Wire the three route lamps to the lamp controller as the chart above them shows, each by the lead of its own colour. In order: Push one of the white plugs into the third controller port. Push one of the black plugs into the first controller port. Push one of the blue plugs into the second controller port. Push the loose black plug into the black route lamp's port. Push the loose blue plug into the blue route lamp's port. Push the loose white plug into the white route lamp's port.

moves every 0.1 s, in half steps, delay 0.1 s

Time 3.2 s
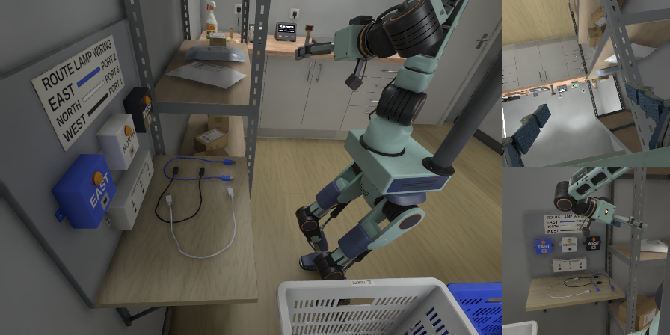C538 R557544428477538589404502474138e627485430

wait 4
Re494500506
hold
R500502500
hold
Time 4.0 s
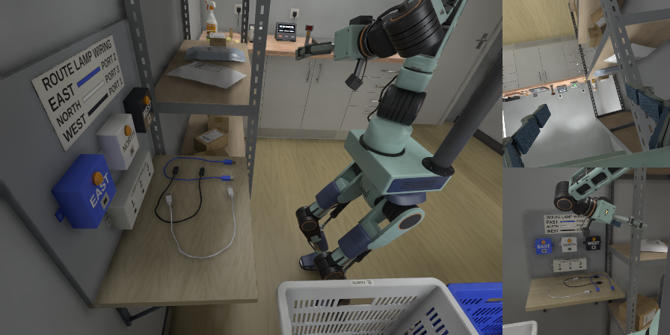C538 R557543428476538589404502473138e626485431

Re491500505
hold
hold
R498500501
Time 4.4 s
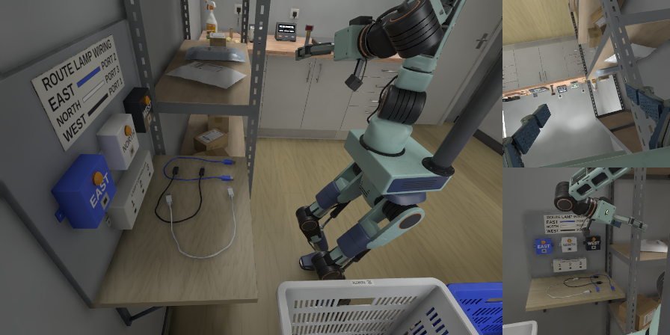C538 R558544428476538589404502473138e625485431

hold
R500500500
hold
B502501500
B509507500
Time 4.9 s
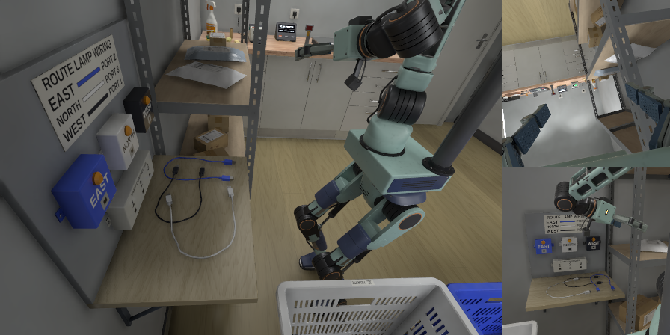C538 R557544429476538589404502474138e625485431

B521516500
B531523500
B535526500
B534525500
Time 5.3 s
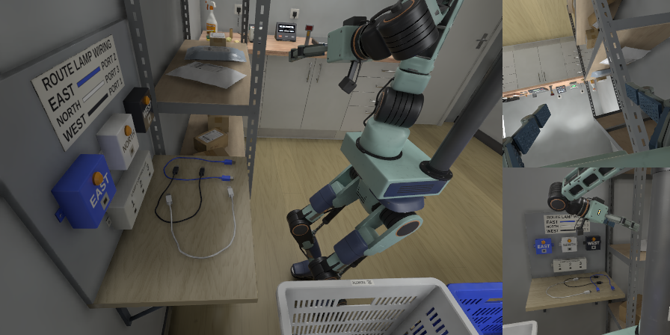C538 R551544421476538589404502473138e618485424

B528521500
B516512500
hold
hold
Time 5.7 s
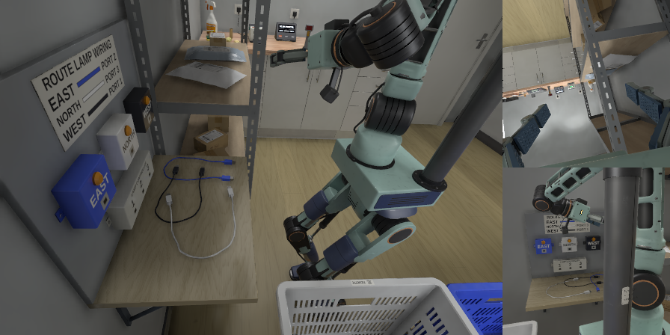C538 R540544410477538590404502474138e607485413

hold
hold
hold
hold
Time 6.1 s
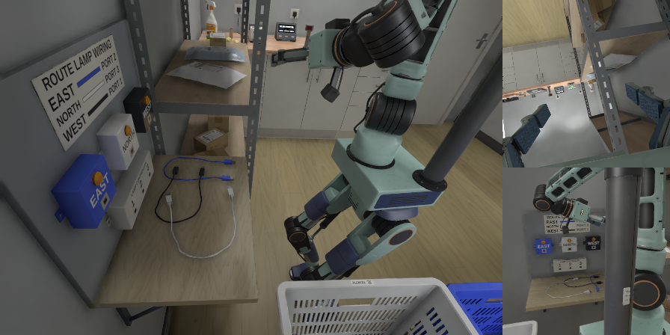C538 R540544411476538589404502474138e608485414

R493500492499502505460
R485502483496504512460
R475506473492508521460
R463510466488510531460
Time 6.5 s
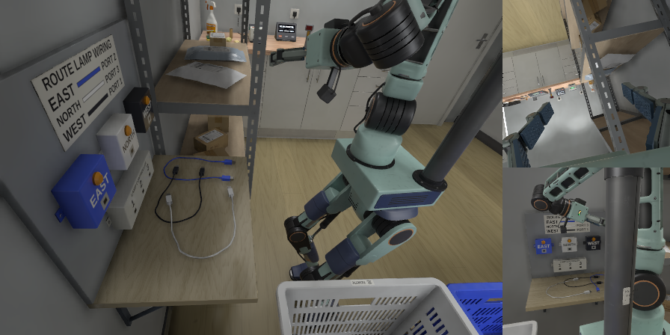C538 R538544408476539589403495476123e607485412

R453512456484514540460
R447514450481516546460
R444518450478518548460
R444520450478518548460
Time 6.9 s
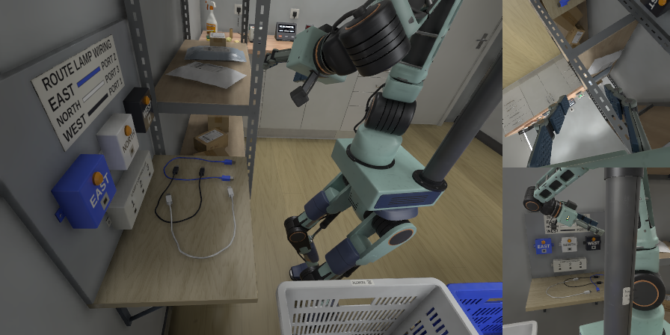C538 R528547398474542587408463490066e602486401

R442524451475520548471
R444526454474520546500
R444528457474522546500
R444532457473522544500
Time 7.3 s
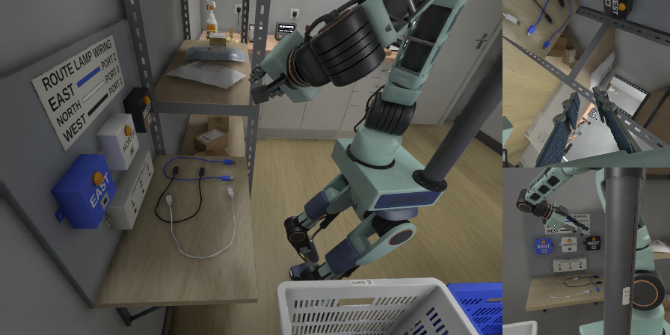C538 R515553388471548583427433514030e596490390

R445536459472524543500
R444536461472526543500
R443538464471528541500
R444540466470528539500
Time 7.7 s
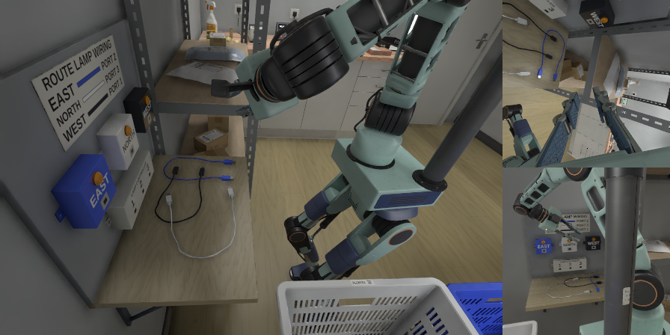C538 R503561379471555579458419541030e589495379

R447540471470530539500
R449540473470532539500
R448542475471534536500
R448542480470534535500e469530472
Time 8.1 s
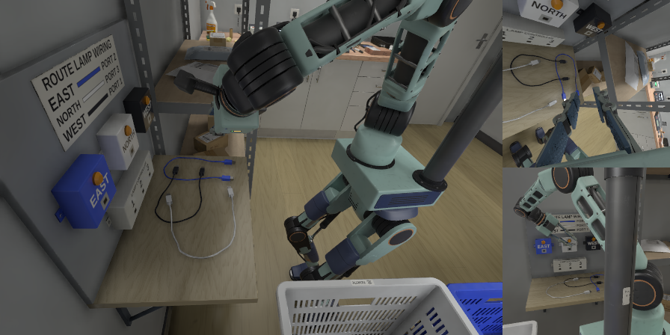C538 R491570373472563572495424564030e581501372

R451542485470536532500
R453542484470536532500
R453542488471538529500
R454542493473540528500
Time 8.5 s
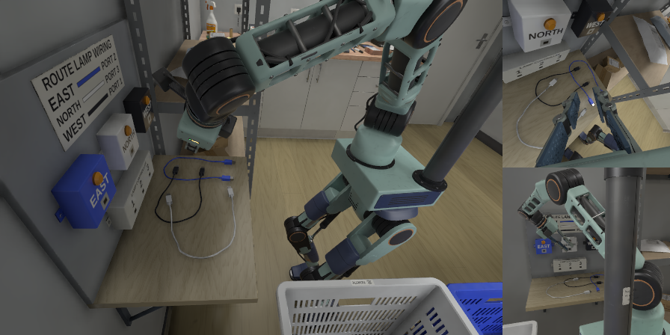C538 R480579369475572565532443575030e574508366

R453542496473542528500
R454544497473542528500
R456540501473542525500
R458540504475544524500
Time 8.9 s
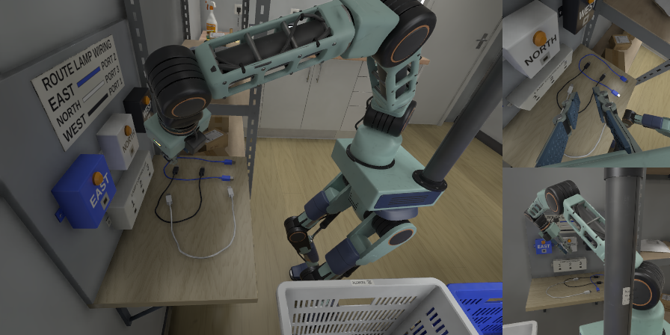C538 R470589368480579557566468568030e565516365

R459540506476544522500
R462538507477542521500
R468532510480538517500
R475528508485532514500
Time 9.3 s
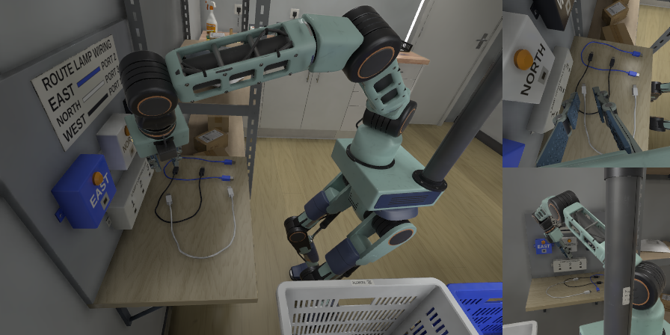C538 R461597370484586549589490545030e556523366

R481518507489522509500
R488512503492512507500
hold
hold
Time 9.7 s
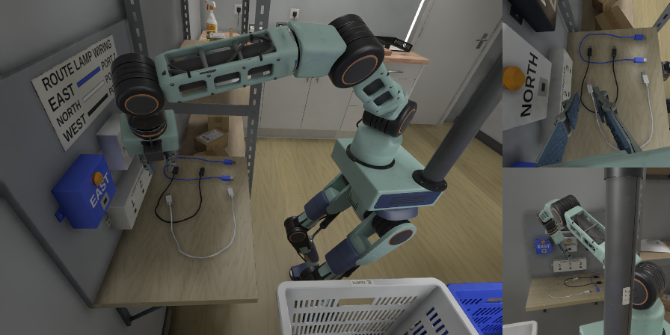C538 R458601371486588545595499532030e551527367

hold
R501506502
R499514503
R499528505500502500500
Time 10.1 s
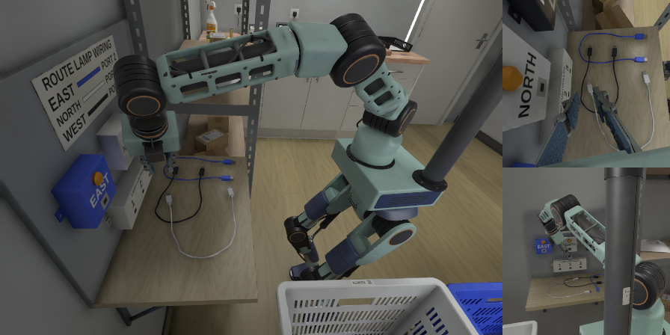C538 R458602371485588545595500532030e551526367

R498542508
R497552511
R497558514499502498500
R498564515
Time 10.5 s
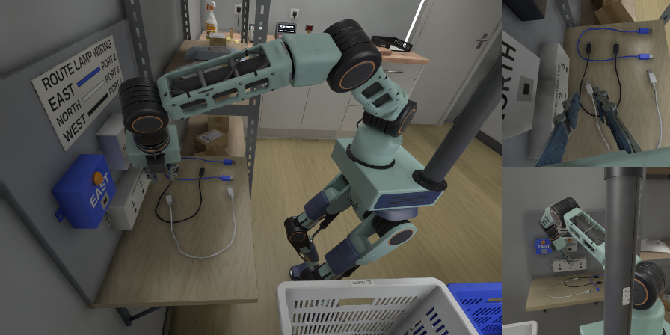C538 R458612373486588545595499531030e550529367

R495564515500502500500
R497554511
R499544510500502500500
R500530507
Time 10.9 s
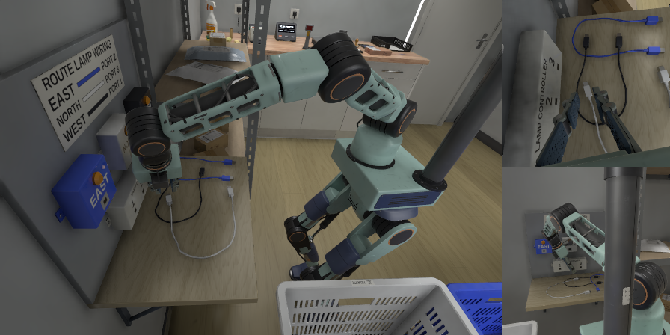C538 R457625376487588545596499529030e547534366

R499520505
hold
R500502500
hold
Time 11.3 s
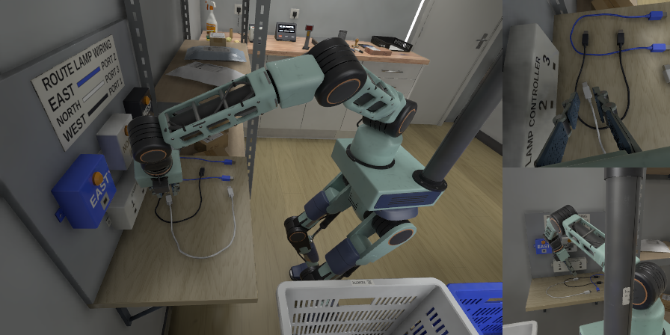C538 R457628377488588545596499529030e546535366

hold
R501506502498498501500
R500514504498496501500
R499524505500494500500
R498532508500494500500
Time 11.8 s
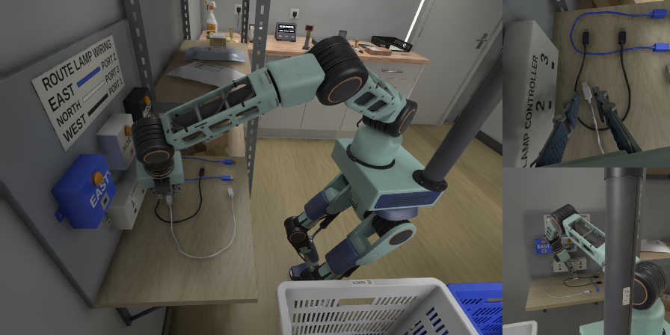C538 R457630378486589544595499531030e546535366

R496532509
R498526508
R499516503
R500508500
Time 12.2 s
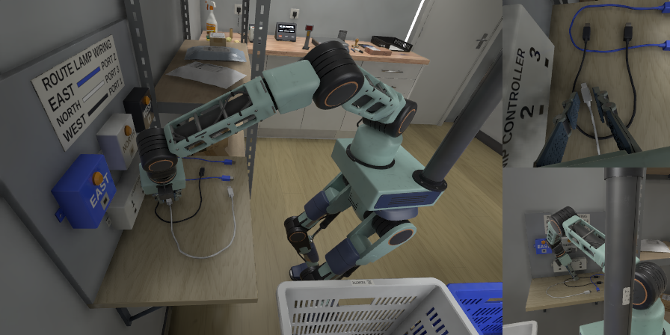C538 R457637380485589544595499533030e545537366

hold
hold
R500500500500500500470
hold
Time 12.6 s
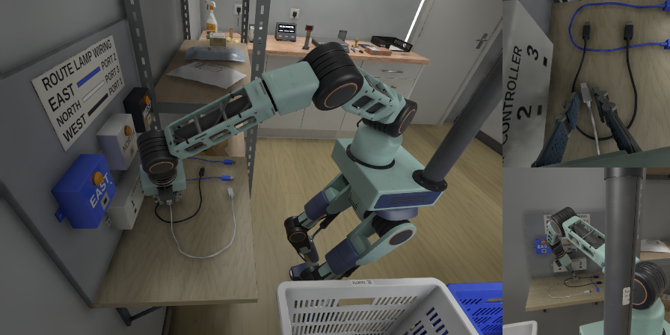C538 R457637380485589544595500533030e545537365

hold
hold
hold
hold
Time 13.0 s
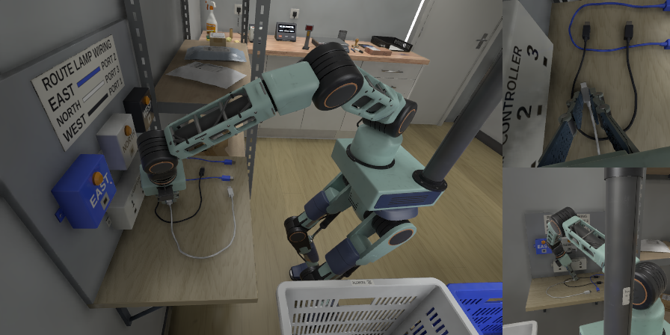C538 R457637380485589544595500533015e545537365

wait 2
R499494498
R501488497500498500500
R502480499500494500500
R502474499500490500500
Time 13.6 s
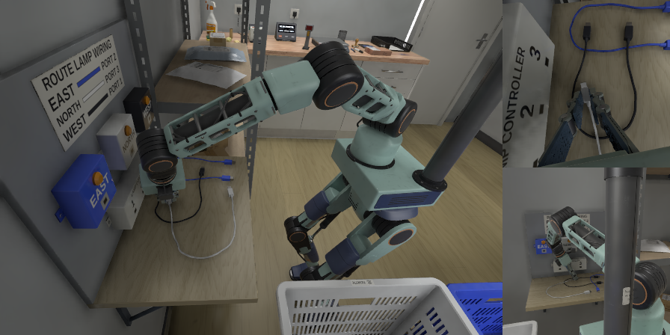C538 R456636379485589544594499533015e546537365

R503468501500482500500
R505466504500474500500
R502464508500466500500
R501466513500458500500
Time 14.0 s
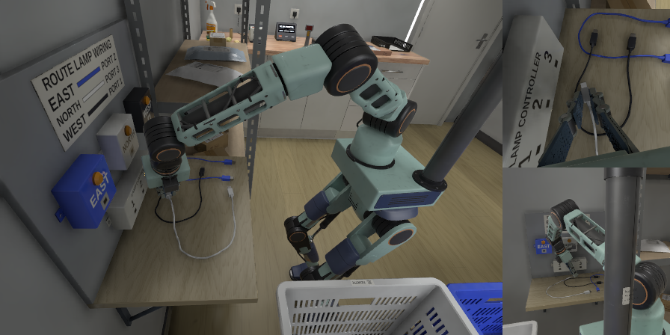C538 R457630380479589541589500546015e550529367

R502468515500454500500
R502468515500454500500
R502468515500454500500
R502472515500454500500
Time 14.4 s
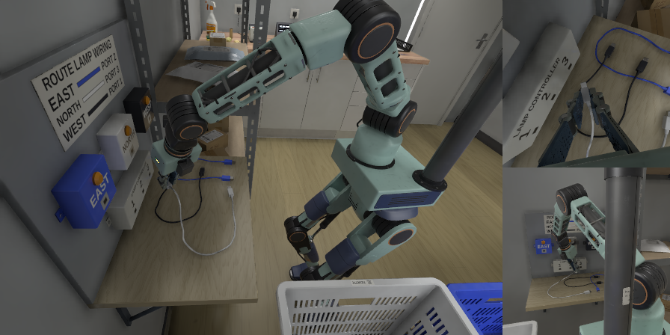C538 R457622382467589532569500573015e556516374

R501478518500454500500
R503486521500454500500
R503496524500454500500
R501502525500454500500
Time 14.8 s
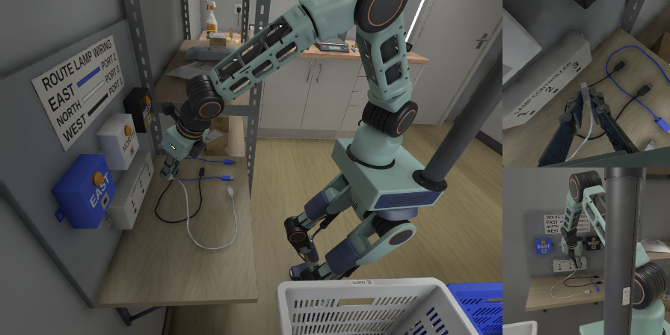C538 R458618386458589518539500592015e560506386

R497508523499456498500
R494512518499460498500
R490514511500468500500
R487514506500476500500
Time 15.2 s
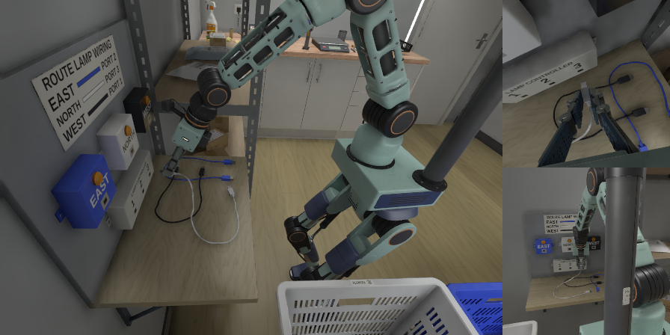C538 R458619391455589503507501600015e559503400

R489512502500486500500
R493508500500494500500
hold
R500500500500498500500
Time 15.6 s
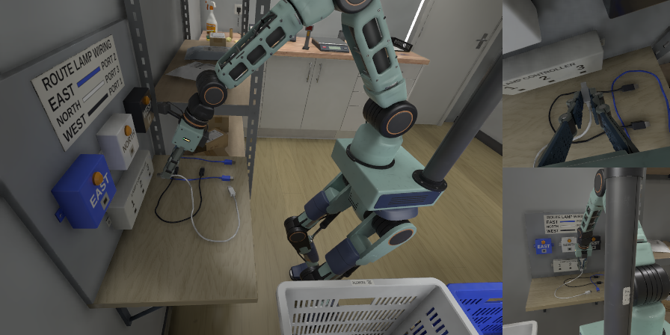C538 R456622391455589497495501600015e556504406

hold
hold
hold
R496500500
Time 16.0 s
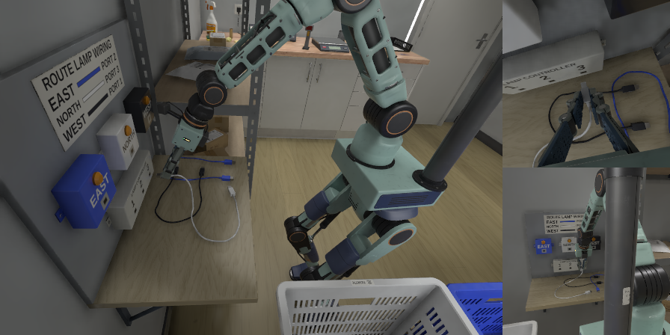C538 R456622391455589496494501600015e556504407

R492500502
R486502504
R481502504
R483500503
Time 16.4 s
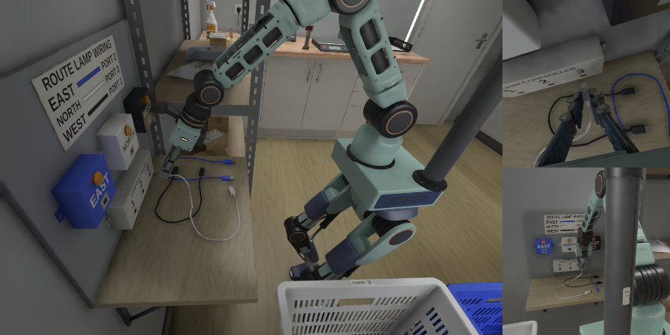C538 R453622392455589497494501600015e554505407

R485500502
R487502501
R484502500
R486500499
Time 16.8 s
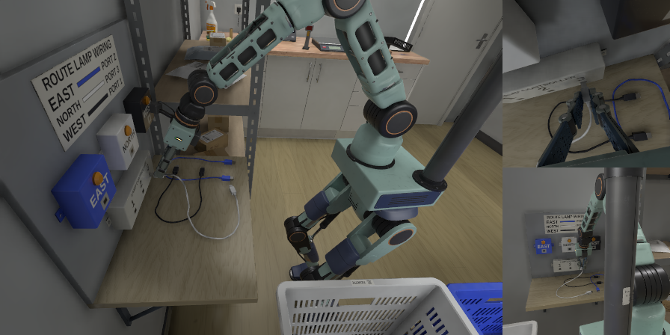C538 R450622392455589496494501600015e552507407

R486500499501500502500
R486500499
R488500500499500503500
R490500499
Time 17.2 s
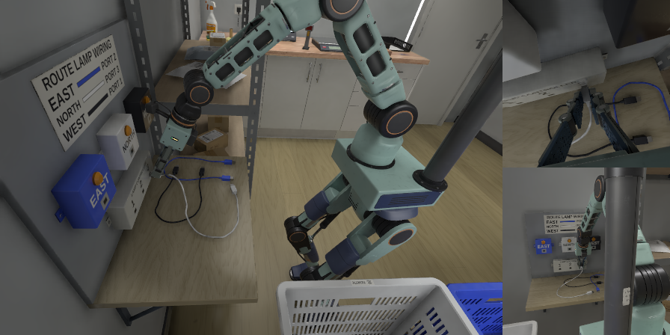C538 R448622392455589497494500600015e551508407

hold
hold
R490500499
R487500498
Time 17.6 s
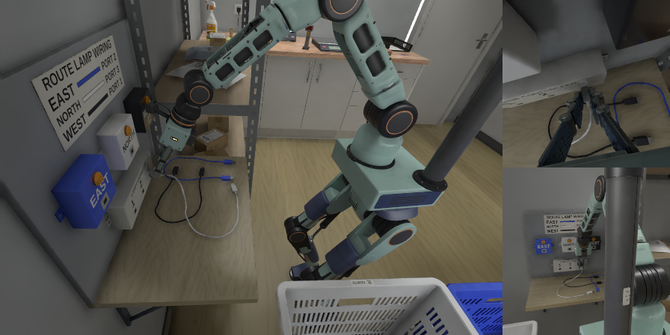C538 R448622392455589497494501600015e550508407

R483500499
R483502499499500503500
R478502499
R477502497
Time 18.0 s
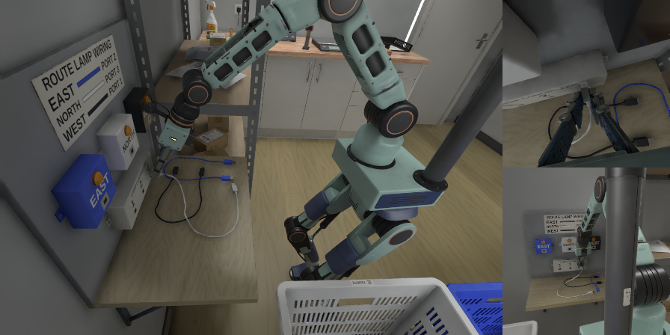C538 R447622392455589497494501600015e550509407

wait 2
R480502498
R483502499
R490500499
R496500500499500503500
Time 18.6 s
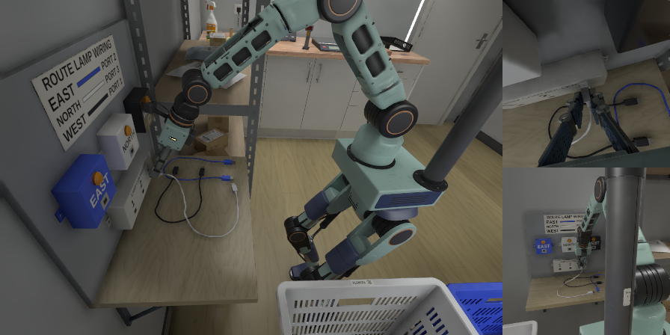C538 R447622392455589497494501600015e550509407

R500500500500500500500
R503498501
hold
hold
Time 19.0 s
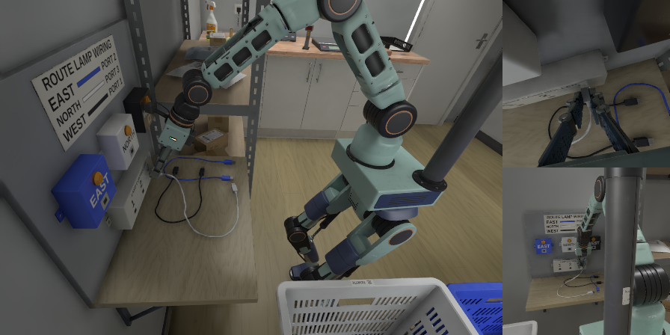C538 R447622392455589497494501600015e550508407

R503498501500500500515
hold
hold
hold
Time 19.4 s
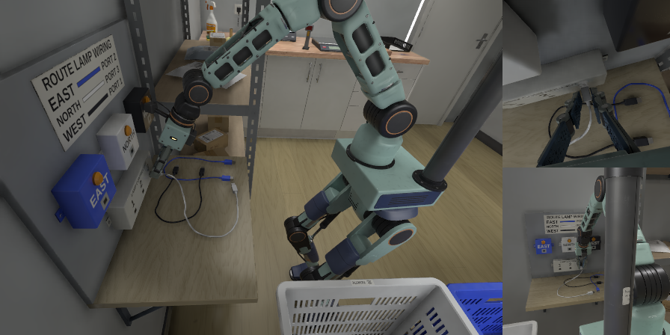C538 R447622392455589497494501600026e550508407

R500502500
hold
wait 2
R503494501
R507488500500502500500
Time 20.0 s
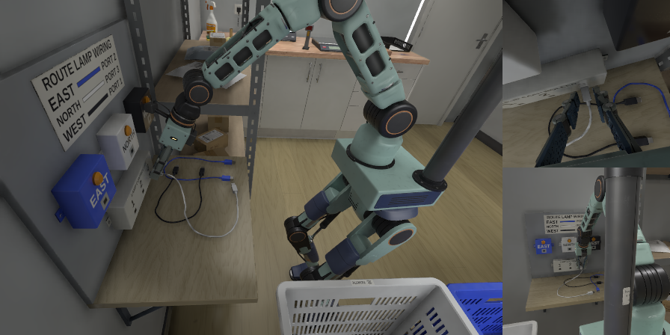C538 R448622392455589497494501600030e551508407

R511480503500504500500
R513474506499510498500
R515474514499518498500
R514480520499528498500
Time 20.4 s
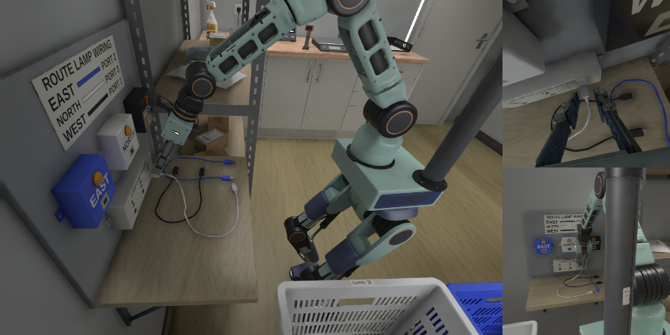C538 R450617393455589499500501600030e554506407

R509488527498538497500
R506496534498546497500
R506500536498550497500
R507502535498552497500
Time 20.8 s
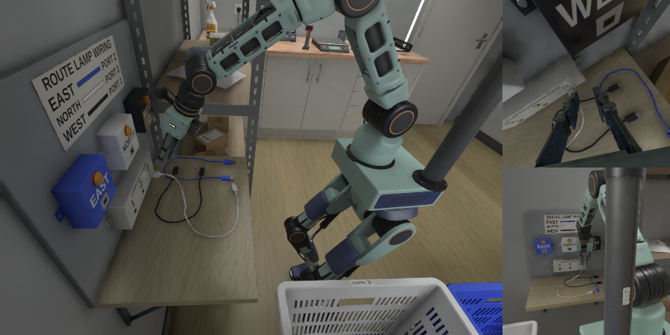C538 R452615400459590511530502595030e556504401

R506502534499550498500
R505504535497550499500
R504508530496550498500
R504514526496550498500
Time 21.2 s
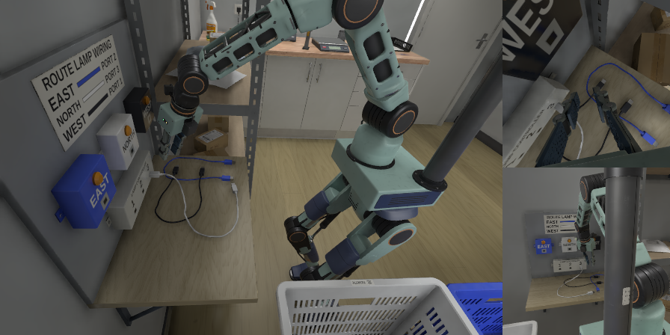C538 R453615408467591524564503577030e555508393

R501520518497550499500
R501526513497550499500
R501532509497548499500
R499534505498544501500
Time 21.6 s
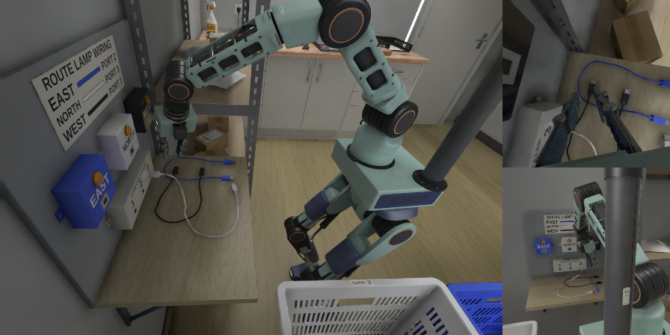C538 R454620411479592532588504547030e549515388

R499530503498536501500
R499526503498526501500
R499520503498514501500
R499514503498508501500
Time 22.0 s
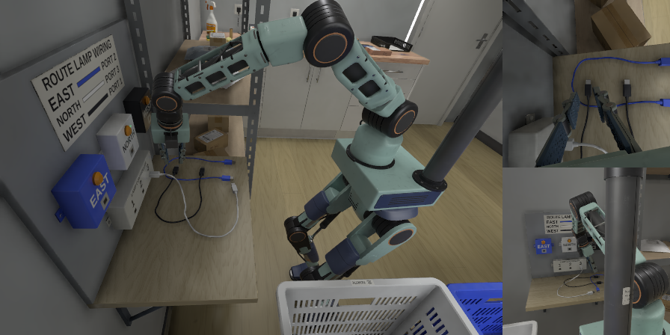C538 R454626412487592536597505524030e543523384

hold
hold
hold
R501506502
R499512503
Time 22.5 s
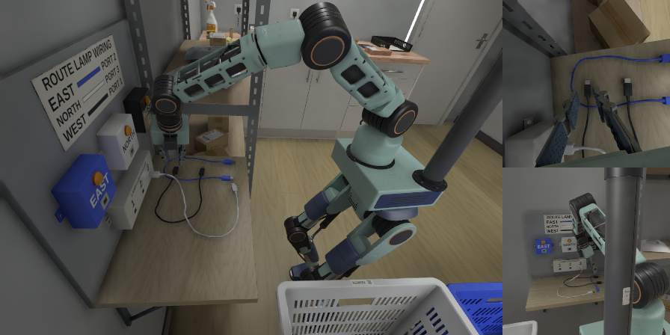C538 R454628413487593535598505521030e543524384

R499520505500498500500
R499528505
R498532508
R497532507
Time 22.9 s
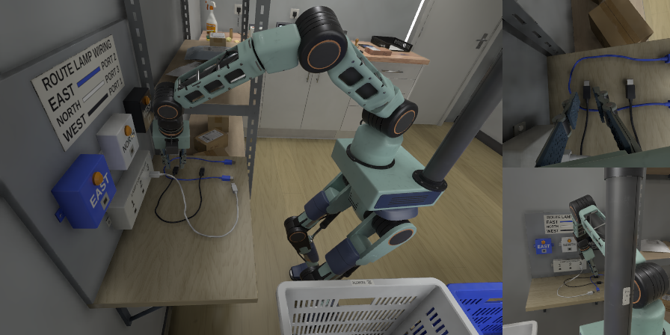C538 R454633414487593535597505522030e541526384

R499526505
R499520503
R499510503
hold
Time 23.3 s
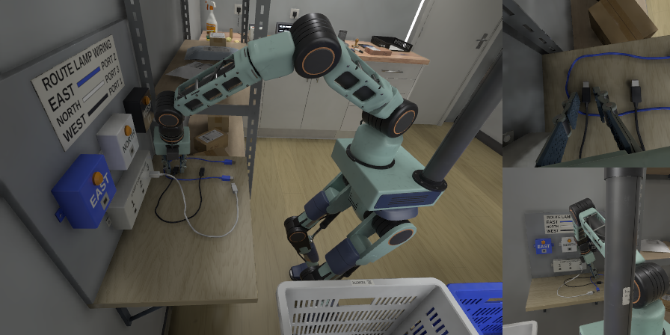C538 R453638415487593535597505522030e539529384

R500502500
R500502500500500500470
hold
hold
hold
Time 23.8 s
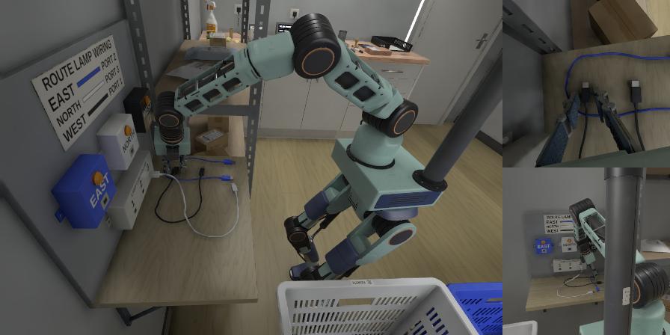C538 R453638415487593535597505522025e539529384

hold
hold
hold
hold
R500496500
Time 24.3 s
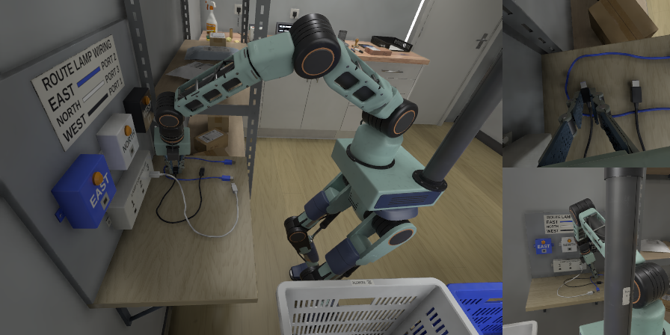C538 R453638415487593535597505522015e539529384

R501488497
R502480492500496500500
R503472482500490500500
R505466469500480500500
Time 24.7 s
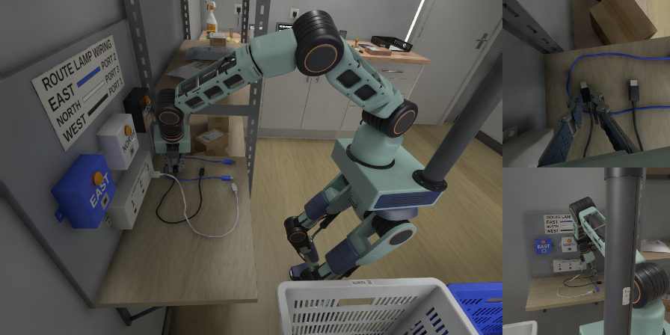C538 R453635414486593535597506525015e540528384

R506462459502472499500
R507462449502464499500
R507464442499456498500
R508466437499452498500
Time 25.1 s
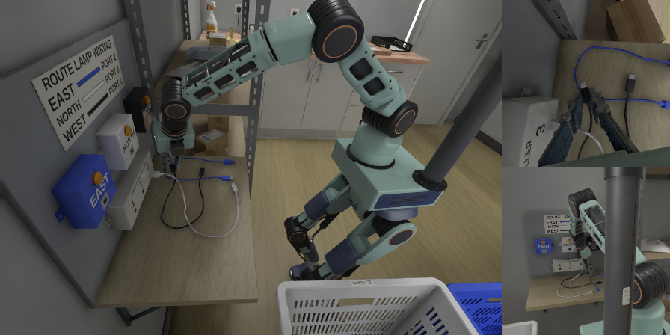C538 R455627404478593531588505547015e546520383

R507466435500452500500
R507470435498452501500
R509472427497452499500
R515470405493448500500
